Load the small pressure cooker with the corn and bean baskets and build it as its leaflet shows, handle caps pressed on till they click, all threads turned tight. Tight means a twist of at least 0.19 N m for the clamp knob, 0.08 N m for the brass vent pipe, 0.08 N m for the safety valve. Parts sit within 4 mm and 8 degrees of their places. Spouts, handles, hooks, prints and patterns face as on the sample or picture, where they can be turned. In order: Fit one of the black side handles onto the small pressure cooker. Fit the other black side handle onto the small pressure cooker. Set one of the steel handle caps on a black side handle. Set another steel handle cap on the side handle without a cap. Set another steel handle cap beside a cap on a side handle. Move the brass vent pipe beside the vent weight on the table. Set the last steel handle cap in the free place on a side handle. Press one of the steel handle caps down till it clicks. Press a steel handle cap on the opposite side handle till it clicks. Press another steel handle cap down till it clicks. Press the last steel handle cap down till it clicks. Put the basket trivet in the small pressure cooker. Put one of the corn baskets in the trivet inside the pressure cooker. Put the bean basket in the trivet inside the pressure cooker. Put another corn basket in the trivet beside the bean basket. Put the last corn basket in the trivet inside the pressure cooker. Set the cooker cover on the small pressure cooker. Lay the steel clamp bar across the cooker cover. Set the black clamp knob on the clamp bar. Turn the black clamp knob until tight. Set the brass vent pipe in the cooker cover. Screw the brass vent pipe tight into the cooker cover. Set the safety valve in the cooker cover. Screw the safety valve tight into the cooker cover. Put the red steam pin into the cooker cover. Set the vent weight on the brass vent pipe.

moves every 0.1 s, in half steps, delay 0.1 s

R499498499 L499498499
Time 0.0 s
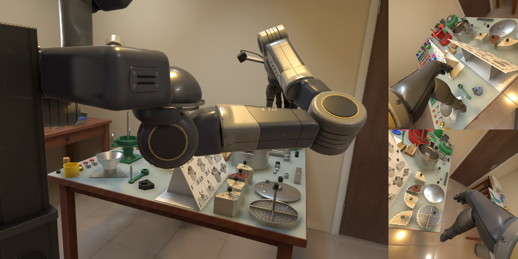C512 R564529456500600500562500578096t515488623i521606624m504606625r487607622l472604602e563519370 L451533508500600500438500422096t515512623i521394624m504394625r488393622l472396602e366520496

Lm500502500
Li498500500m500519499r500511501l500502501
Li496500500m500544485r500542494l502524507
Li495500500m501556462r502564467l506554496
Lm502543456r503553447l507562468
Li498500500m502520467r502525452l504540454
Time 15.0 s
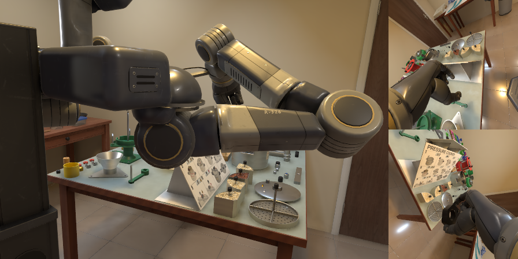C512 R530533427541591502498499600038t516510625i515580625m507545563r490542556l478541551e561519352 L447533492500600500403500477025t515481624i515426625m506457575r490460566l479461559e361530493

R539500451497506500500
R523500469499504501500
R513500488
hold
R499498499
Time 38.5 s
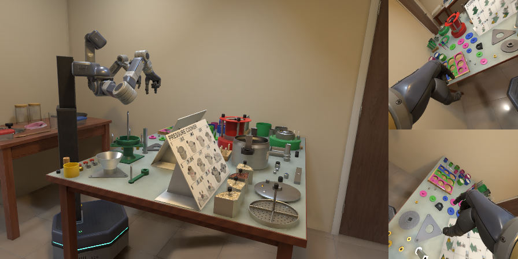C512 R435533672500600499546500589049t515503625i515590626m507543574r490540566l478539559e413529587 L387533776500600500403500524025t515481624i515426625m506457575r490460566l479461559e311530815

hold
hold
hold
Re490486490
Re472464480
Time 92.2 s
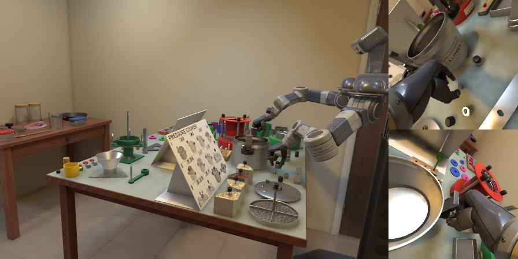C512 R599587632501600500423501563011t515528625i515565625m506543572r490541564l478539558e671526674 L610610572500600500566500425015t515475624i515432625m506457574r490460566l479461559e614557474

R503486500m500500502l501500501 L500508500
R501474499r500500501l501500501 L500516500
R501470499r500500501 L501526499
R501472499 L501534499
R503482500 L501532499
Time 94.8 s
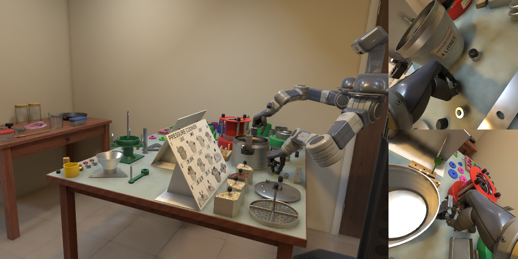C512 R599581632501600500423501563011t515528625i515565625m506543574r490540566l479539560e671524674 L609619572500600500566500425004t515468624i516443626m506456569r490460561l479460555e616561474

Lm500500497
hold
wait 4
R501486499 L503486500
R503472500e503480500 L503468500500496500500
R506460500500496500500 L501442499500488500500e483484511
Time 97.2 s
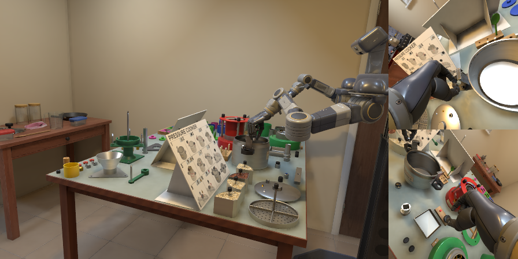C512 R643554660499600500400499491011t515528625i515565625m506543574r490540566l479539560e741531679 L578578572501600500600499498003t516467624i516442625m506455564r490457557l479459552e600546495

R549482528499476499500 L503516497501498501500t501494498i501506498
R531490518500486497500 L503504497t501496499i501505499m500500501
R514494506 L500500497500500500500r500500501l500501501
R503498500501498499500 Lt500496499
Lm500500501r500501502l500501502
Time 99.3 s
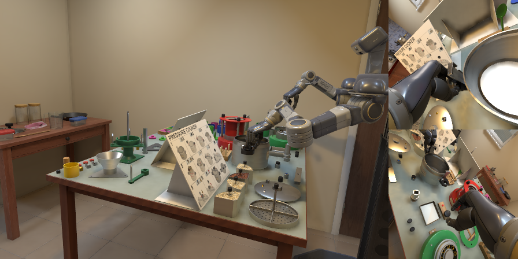C512 R654550667500600500404500472011t515528625i515565625m506543574r490540566l479539560e746535676 L577587572492600500600508501004t516467624i516442626m506455565r490458559l478459553e602552495

hold
Lt500496499i500504499
Lt500499500i500501500
Lt500501500i500499500
Lt500502500i500498500
Lt500503500i500497500
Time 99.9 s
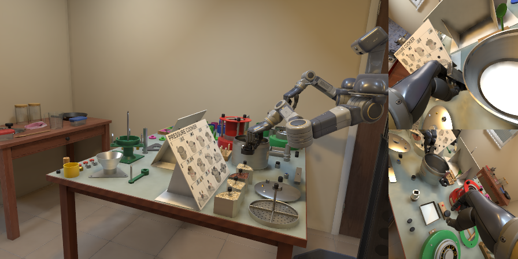C512 R654550667500600500404500472011t515528625i515565625m506543574r490540566l479539560e746535676 L577587572492600500600508501005t516468624i516441626m507455565r490458559l478459553e602552495

Lt500504500i500496500
Lt500503500i499494500m500500502r500500502l500501501
Lt499500500i499496499m500501505r500502503l500500502
Lm500500504r500502504l500500503
Lm500499503r500502503l500500503
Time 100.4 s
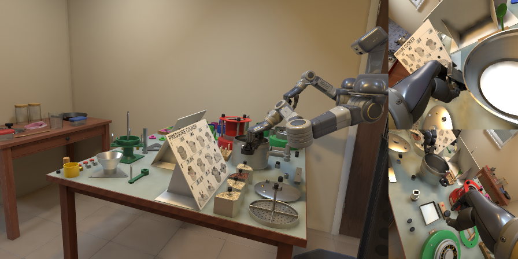C512 R654550667500600500404500472011t515528625i515565625m506543574r490540566l479539560e746535676 L577587572492600500600508501012t516472624i515436626m507456567r490459560l478460554e602552495

Lm500500502r500500502
Lm500500502r500499503l501501503
Lm500500502r500499503l501501503
Lt500501500m500500502r500500502l501500501
Ll500500501
R502498496 L500498497
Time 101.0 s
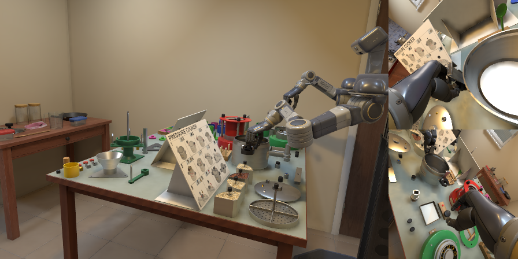C512 R654550667500600500404500472011t515528625i515565625m506543574r490540566l479539560e746535676 L577587572492600500600508501011t515471624i515435625m507456572r490460566l479460559e602552495

R499494487 L502488496m499500501e497488503
R493486479 L503474497500502500500e494480500
R487476463 L504458493500510500500m500501501
R481466446 L507446487500518500500
R476458432 L515444475500524497500m500500501
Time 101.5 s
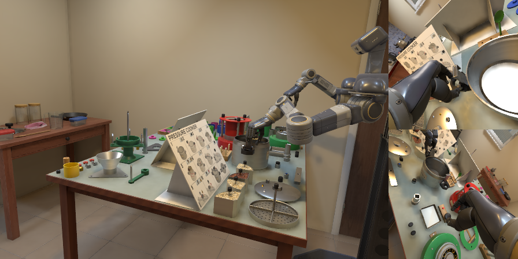C512 R652545660500600500404500472011t515528625i515565625m506543574r490540566l479539560e743531678 L578579571492600500599508494011t515472624i515435625m506457574r490460566l478460560e601547492

R472452427e463438516 L522446462500530497500
R473456429 L526446455500534497500
R479462437 L529444453500534497500e526480434
R487472457 L531444454500534497500
R492484474 L529444455497534497500
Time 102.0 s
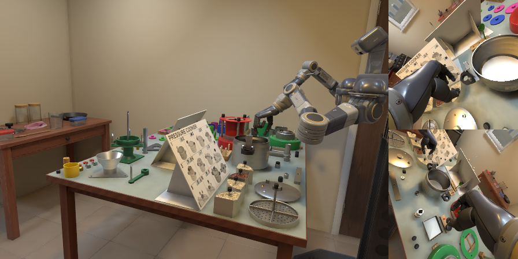C512 R645535644500600500404500472011t515528625i515565625m506543574r490540566l479539560e734518681 L584565561494600502594506466011t515472624i515435625m506456574r490460566l478460560e606543479

R497492489 L529444455497534497500
L529446455500536497500
L531446454500536497500
L531446454497534497500
L529446455497534497500e523488469
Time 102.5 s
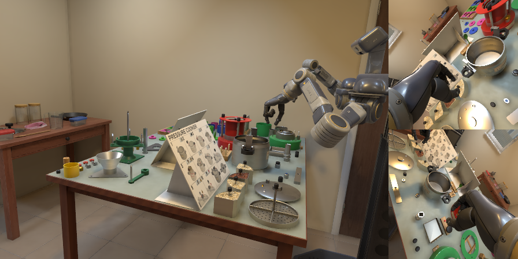C512 R644533641500600500404500472011t515528625i515565625m506543574r490540566l479539560e732516681 L593548547497600502576503435011t515472624i515435625m506456574r490460566l478460560e616541463

L529446455497534497500
L529446455497534497500e519484476
L526450458497532497500e523470472
L520462469497524497500e519472476
L515474481499516499500
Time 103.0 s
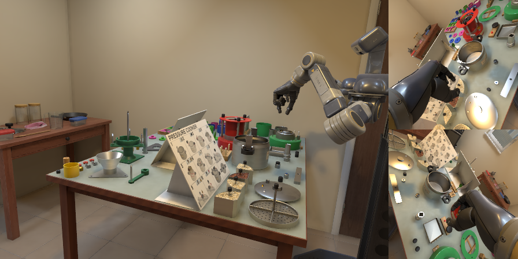C512 R644533641500600500404500472011t515528625i515565625m506543574r490540566l479539560e732516681 L600535537499600500555501416011t515472624i515435625m506456574r490460566l478460560e621536457

L507488490
hold
hold
hold
L503498500500502500500
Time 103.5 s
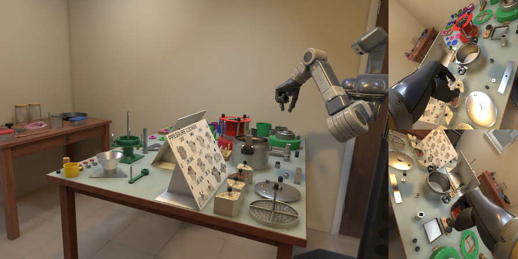C512 R644533642500600500404500472011t515528625i515565625m506543574r490540566l479539560e732516681 L601533535500600500550500414011t515472624i515435625m506456574r490460566l478460560e622534456

hold
L501500499500500500500
R501500501
hold
R503498500
hold
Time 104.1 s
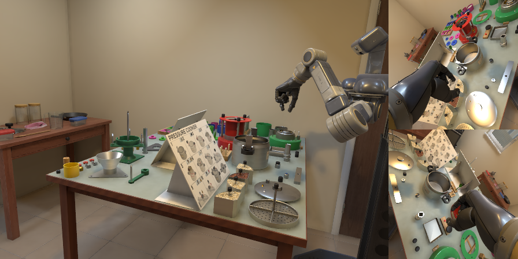C512 R644533642500600500404500472011t515528625i515565625m506543574r490540566l479539560e732516681 L601533535500600500550500413011t515472624i515435625m506456574r490460566l478460560e622535456

hold
Re493508504
Re479524509
Re470534512
Re473528509
hold
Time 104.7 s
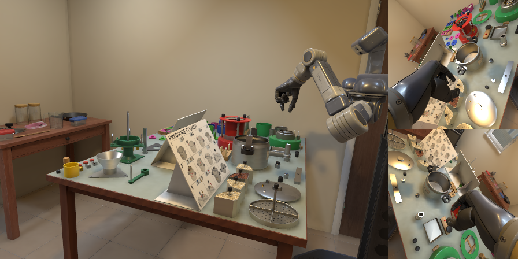C512 R644533642500600500404500472011t515528625i515565625m506543574r490540566l479539560e728520683 L601533535500600500550500413011t515472624i515435625m506456574r490460566l478460560e622535456

hold
hold
B500501500
B498504498
B496509495
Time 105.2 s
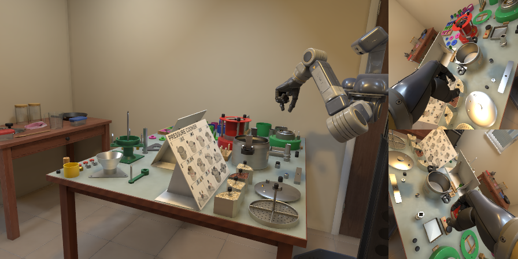C512 R644533642500600500404500472011t515528625i515565625m506543574r490540566l479539560e727522683 L601533535500600500550500413011t515472624i515435625m506456574r490460566l478460560e622535456

B494514492
B493519489
B491524487
B489529484
B487533482
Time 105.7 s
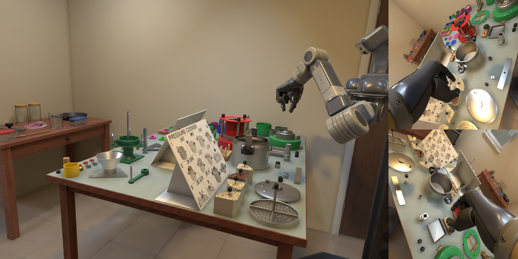C512 R648533633500600500403500476011t515528625i515565625m506543574r490540566l479539560e733522669 L600533529500600500546500411011t515472624i515435625m506456574r490460566l478460560e617535447

B486537479
B484541477
B483545475
B482548473
B481552471
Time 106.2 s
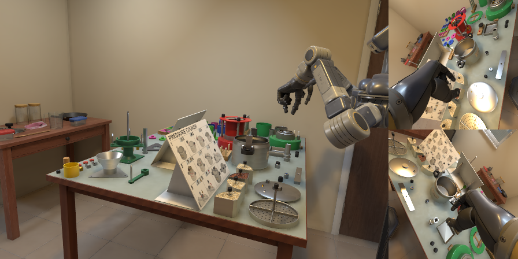C512 R654533617500600500401500484011t515528625i515565625m506543574r490540566l479539560e740522648 L598533516500600500539500408011t515472624i515435625m506456574r490460566l478460560e609535434

B479555469
B478558468
B478561466
B477563465
B476564464
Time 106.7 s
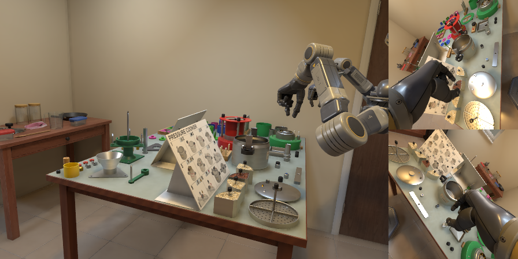C512 R660533589500600500400500496011t515528625i515565625m506543574r490540566l479539560e750522610 L592533496500600500528500404011t515472624i515435625m506456574r490460566l478460560e594535414

B476565464
B476567463
B476568462
B475568462
B475568462
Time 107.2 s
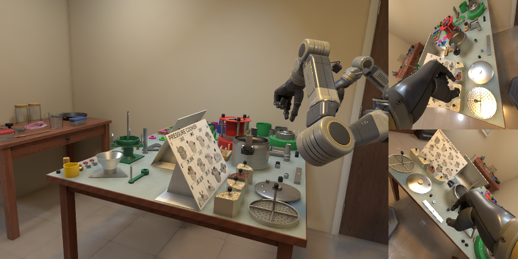C512 R662533557500600500401500510011t515528625i515565625m506543574r490540566l479539560e754522564 L582533474500600500514500401011t515472624i515435625m506456574r490460566l478460560e572535393

B475567463
B476566463
B476566463
B477564464
B477562466
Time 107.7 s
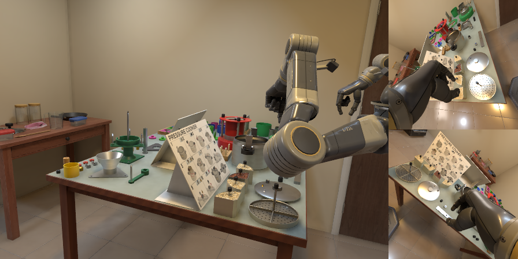C512 R660533520500600500404500526011t515528625i515565625m506543574r490540566l479539560e751522509 L568533452500600500498500400011t515472624i515435625m506456574r490460566l478460560e542535372

B478560467
B479558468
B480554469
B480551471
B481548473
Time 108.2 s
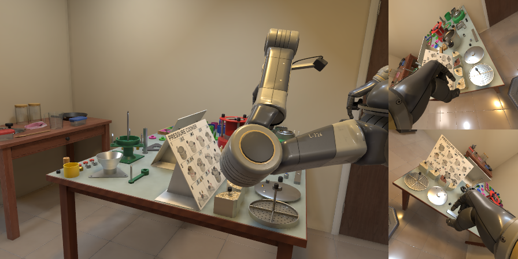C512 R654533495500600500407500537011t515528625i515565625m506543574r490540566l479539560e745522477 L555533437500600500486500401011t515472624i515435625m506456574r490460566l478460560e523535362

L504498499 B483545475
B485540478
B486536480
B488532482
B490528484
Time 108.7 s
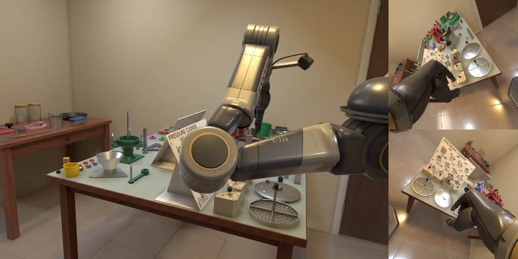C512 R648533474500600500411500546011t515528625i515565625m506543574r490540566l479539560e737522448 L543533426500600500477500403011t515472624i515435625m506456574r490460566l478460560e505535354

B491523487
B493518490
B495513493
B497508496
hold
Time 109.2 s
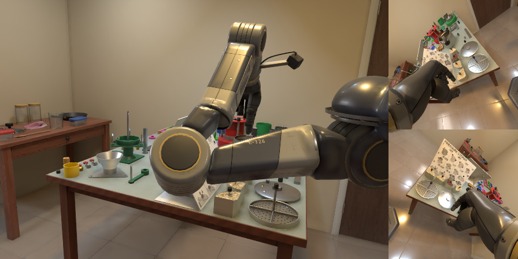C512 R644533464500600500413500550011t515528625i515565625m506543574r490540566l479539560e731522434 L537533421500600500473500404011t515472624i515435625m506456574r490460566l478460560e496535351

B500503498
B501507496
B503512493
B505518490
B506524487
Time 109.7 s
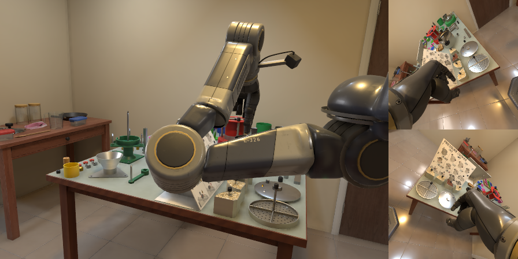C512 R643533464500600500414500551011t515528625i515565625m506543574r490540566l479539560e729522432 L536533422499600500471500404011t515472624i515435625m506456574r490460566l478460560e492535352

B507528484
B508533481
B510537479
B511542477
B512546474
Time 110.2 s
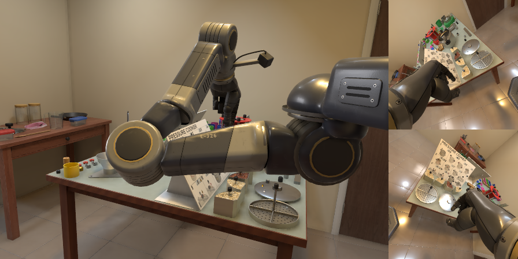C512 R633533460500600500417500557011t515528625i515565625m506543574r490540566l479539560e717522423 L523533426500600500465500406011t515472624i515435625m506456574r490460566l478460560e475535359

B514550472
B515553470
B515556468
B516559466
B518562465
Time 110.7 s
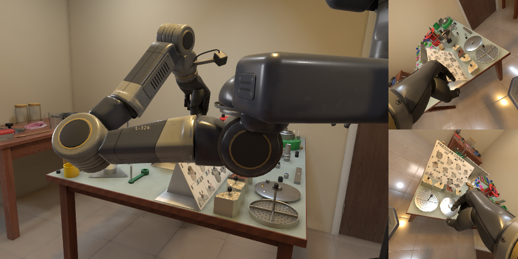C512 R615533456500600500424500565011t515528625i515565625m506543574r490540566l479539560e694522410 L502533434500600500455500411011t515472624i515435625m506456574r490460566l478460560e447535373

B518564464
B518566463
B519568462
B520569461
B519569460
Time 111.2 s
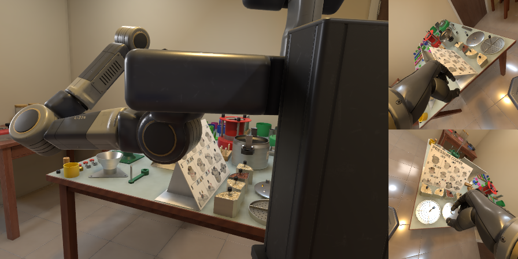C512 R591533454500600500434500575011t515528625i515565625m506543574r490540566l479539560e664522397 L476533448500600500442500418011t515472624i515435625m506456574r490460566l478460560e413535396

B519569460
B520569461
B520568461
B519567462
B518566463
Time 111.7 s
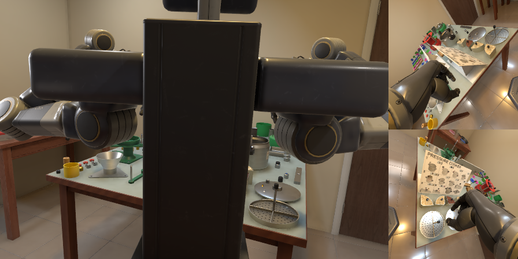C512 R566533455500600500447500585011t515528625i515565625m506543574r490540566l479539560e629522387 L452533467500600500430500428011t515472624i515435625m506456574r490460566l478460560e382535425

B518565464
B517563464
B516560466
B516557468
B515553470
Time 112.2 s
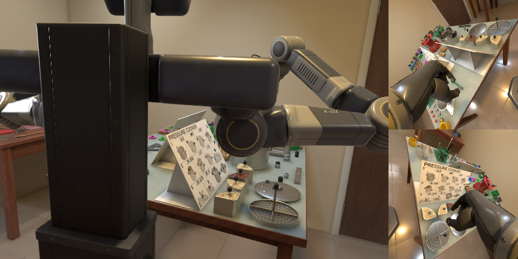C512 R542533460500600500460500592011t515528625i515565625m506543574r490540566l479539560e591522384 L430533490500600500420500440011t515472624i515435625m506456574r490460566l478460560e353535462

B514550471
B512546474
B511542476
B510538479
B509534481
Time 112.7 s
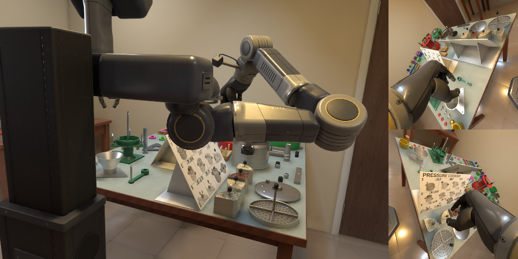C512 R527533466500600500469500595011t515528625i515565625m506543574r490540566l479539560e572522384 L419533506500600500415500447011t515472624i515435625m506456574r490460566l478460560e341535481

B507528484
B506523487
B505518490
B503513492
B502508495
